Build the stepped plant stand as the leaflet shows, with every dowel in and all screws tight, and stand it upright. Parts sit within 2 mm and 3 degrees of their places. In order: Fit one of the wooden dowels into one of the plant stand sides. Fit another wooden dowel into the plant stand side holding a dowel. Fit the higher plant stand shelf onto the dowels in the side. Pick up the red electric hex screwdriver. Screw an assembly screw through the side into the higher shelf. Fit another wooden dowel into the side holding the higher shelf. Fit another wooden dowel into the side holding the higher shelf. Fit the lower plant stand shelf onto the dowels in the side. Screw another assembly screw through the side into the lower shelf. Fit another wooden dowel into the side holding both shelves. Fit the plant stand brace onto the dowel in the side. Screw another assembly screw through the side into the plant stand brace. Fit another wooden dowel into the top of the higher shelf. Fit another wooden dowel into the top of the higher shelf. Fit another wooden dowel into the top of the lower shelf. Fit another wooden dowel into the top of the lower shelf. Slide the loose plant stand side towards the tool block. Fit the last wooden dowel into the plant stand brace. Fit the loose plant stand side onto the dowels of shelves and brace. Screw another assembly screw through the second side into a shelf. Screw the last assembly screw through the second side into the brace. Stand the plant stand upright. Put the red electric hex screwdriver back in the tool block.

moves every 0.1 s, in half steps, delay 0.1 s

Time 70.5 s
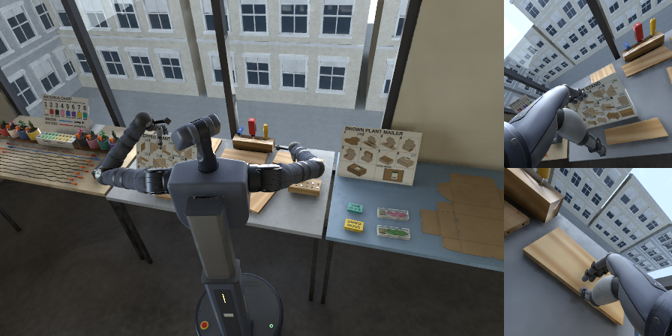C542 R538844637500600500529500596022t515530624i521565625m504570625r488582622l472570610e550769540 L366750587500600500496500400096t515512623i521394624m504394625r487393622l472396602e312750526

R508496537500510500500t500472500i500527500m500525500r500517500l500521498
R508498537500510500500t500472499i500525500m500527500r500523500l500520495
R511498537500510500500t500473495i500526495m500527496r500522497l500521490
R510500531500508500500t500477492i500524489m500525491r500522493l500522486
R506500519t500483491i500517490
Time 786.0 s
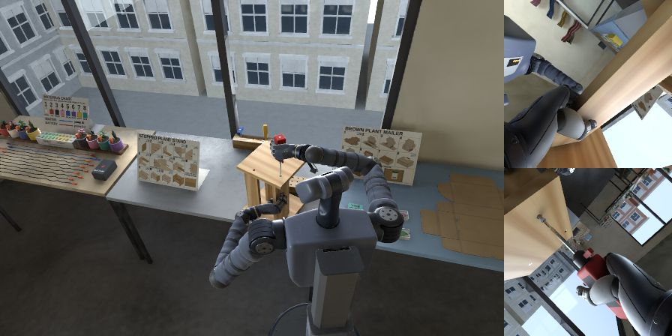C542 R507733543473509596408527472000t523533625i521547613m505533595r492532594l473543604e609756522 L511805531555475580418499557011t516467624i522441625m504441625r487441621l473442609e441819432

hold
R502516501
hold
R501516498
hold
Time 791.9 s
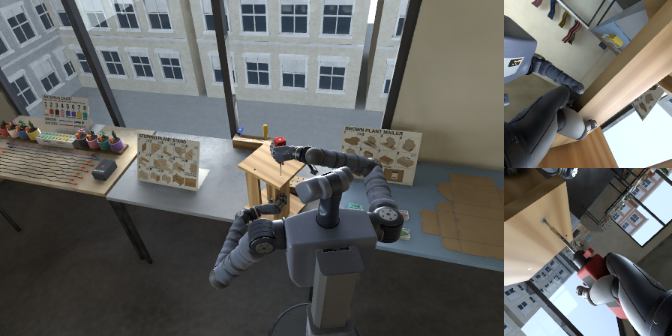C542 R507736543472510596409528471000t523533625i521547613m505533595r492532594l473543604e610758521 L511805531556475579418500557011t516468624i522441625m504441625r487442621l473443608e441819432

R504460500
R514442501500506500500
R547450512496502499500
R581468530496496499500 Lt506449465i497528485r501505498
R601478543498494499500
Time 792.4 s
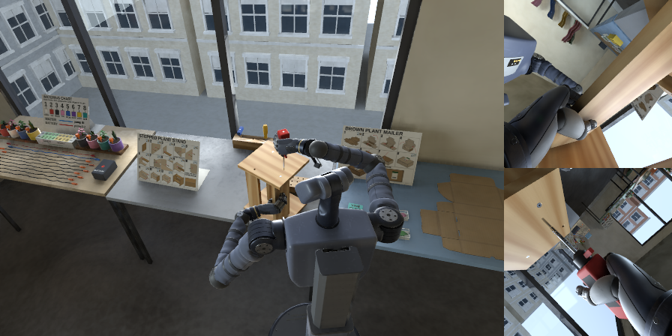C542 R516726546473509596408528471000t524533625i521547613m505533594r492532594l474543604e617753520 L511805531555475579418500557011t516468624i522441625m504441625r487442620l473444608e441819432

R604486546498494499500
R599496548498496499500
R595506553500496500500
R592524556
R587538556498498499500
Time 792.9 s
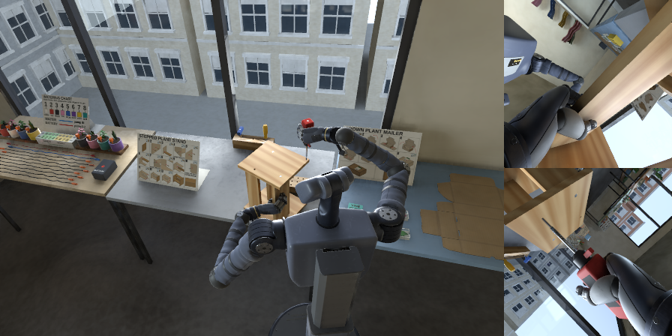C542 R543726560468508595410528467000t524533625i521547613m505533594r492532594l474543604e641759512 L511805531555475579418500557011t516468624i522442625m504441625r487442620l473444608e441819432

R577556555
R565568552500500500500
R552582549500502500500
R540590544500504500500
R529598540
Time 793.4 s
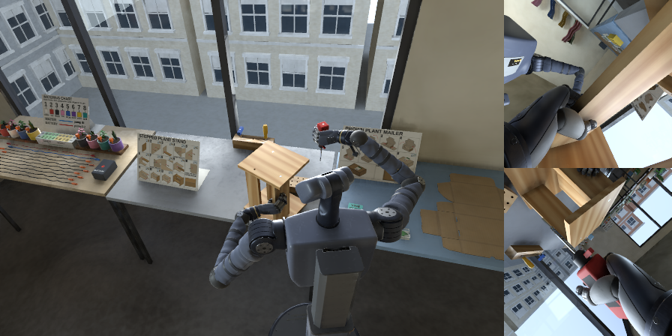C542 R559746575469508595410528468000t524533625i521547613m505533594r492532594l474543604e653771501 L511805531555475579418500557011t516468624i522442625m504441625r487442620l473444608e441819432

R522600537500504500500
R513602533498504499500
R508604529498504499500
R501608524500504500500
R497608523500504500500
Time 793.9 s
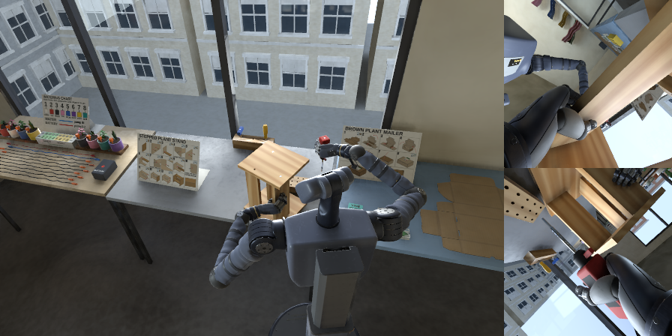C542 R563774584472508596408528471000t524533625i521547613m505533594r492532594l474543604e654784495 L511805531555475579418500557011t516468624i522442625m504441625r487442620l473444608e441819432

R494608521498504499500
R491604518498504499500
R490588513500504500500
R492568510500504500500
R496544505
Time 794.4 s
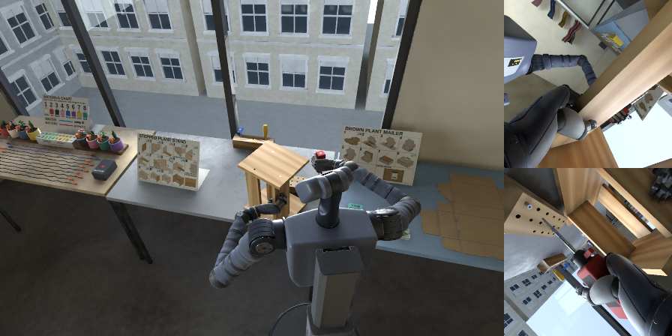C542 R560800589475508597407528474000t524533625i521547613m505533594r492532594l474543604e649794492 L511805531555475579418500557011t516468624i522442625m504441625r487442620l473444608e441819432

R499524502
R501510498
R501506498
hold
hold
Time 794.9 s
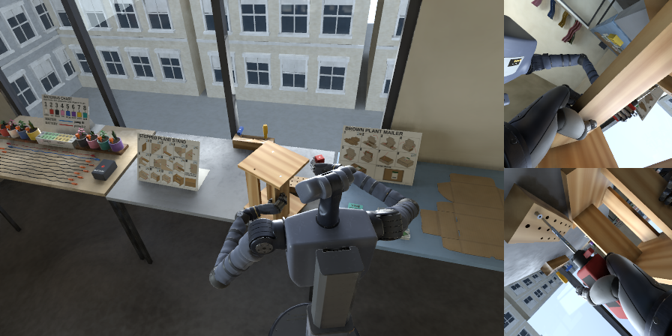C542 R560804589476508597407528474000t524533625i521547613m505533594r492532594l474543604e648795492 L511805531555475579418500557011t516468624i522442625m504441625r487442620l473444608e441819432

hold
R503500499
R503502497
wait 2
R503498499
hold
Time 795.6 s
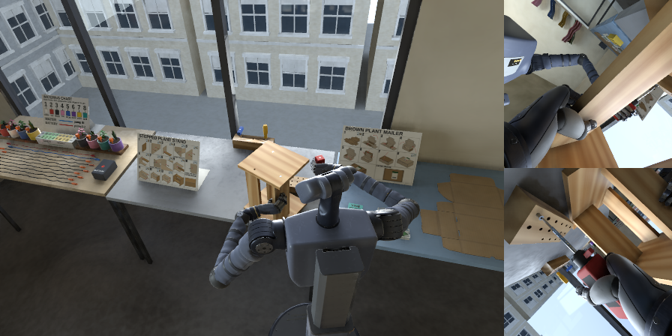C542 R561804589476508597407528474000t524533625i521547613m505533594r492532594l474543604e649795492 L511805531555475579418500557011t516468624i522442625m504441625r487442620l473444608e441819432

hold
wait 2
R503502499
R503504499
R501506498
R500508500
